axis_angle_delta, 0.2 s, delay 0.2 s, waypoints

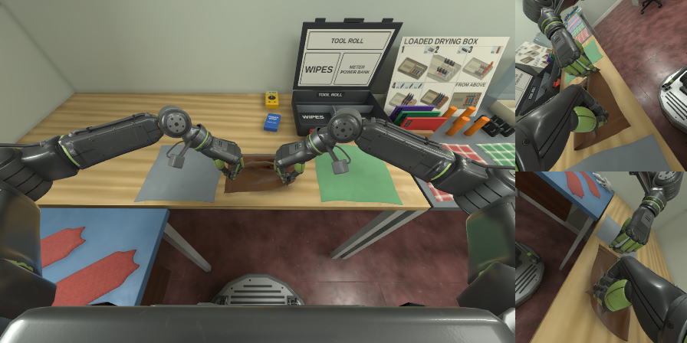R 418 -83 56, 0 2 -100, 8 100 2, 0, tips 16 36 123, 21 47 124, 5 43 123, -13 47 122, -28 49 109. L 432 82 53, 0 -3 -100, -3 100 -3, 0, tips 14 -42 125, 21 -50 126, 3 -50 125, -12 -50 122, -28 -52 110. Base. Head 0 52. Camera 98 0 504, 61 0 -79, 0 -100 0

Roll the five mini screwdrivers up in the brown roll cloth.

right position: 0.3 -0.1 0.5; rotation: 0.00 -0.93 -0.36 0.4; thumb: 0.4 3.6 -1.9; index: -0.3 -2.2 -1.2; middle: 0.1 -0.7 -0.5; ring: 0.0 0.0 0.0; little: 0.0 0.0 0.0
left position: 0.2 0.0 0.4; rotation: -0.29 -0.11 0.95 0.5; thumb: 0.1 -0.3 -0.2; index: 0.0 0.1 -0.1; middle: 0.0 0.0 0.0; ring: 0.0 0.0 0.0; little: 0.0 -0.1 0.0
base: 0.0 0.0 0.0
